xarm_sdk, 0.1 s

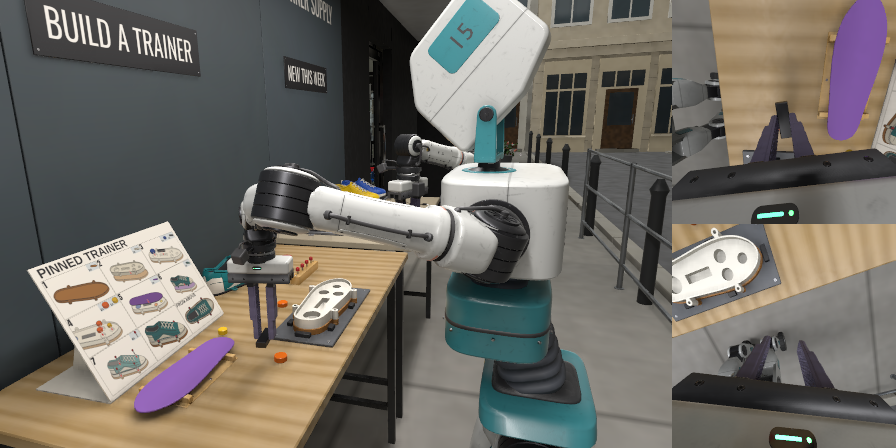R 301 -300 192, 0 0 -100, -38 -92 0, 51. L 499 174 87, 0 1 -100, 97 25 0, 21. Base. Camera 10 928 526, 38 -90 -23, -92 -38 -3
right.set_servo_cartesian([301.0, -299.6, 191.9, -180.0, 0.1, -22.6])
right.set_gripper_position(336)
left.set_servo_cartesian([498.9, 174.1, 87.2, 179.8, -0.4, 104.7])
left.set_gripper_position(137)
base.move(0.0, 0.0, 0.0)

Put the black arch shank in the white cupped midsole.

right.set_servo_cartesian([301.1, -299.7, 191.9, -179.9, 0.1, -22.6])
right.set_gripper_position(338)
left.set_servo_cartesian([497.6, 122.5, 94.2, 179.6, 0.0, 102.7])
left.set_gripper_position(2)
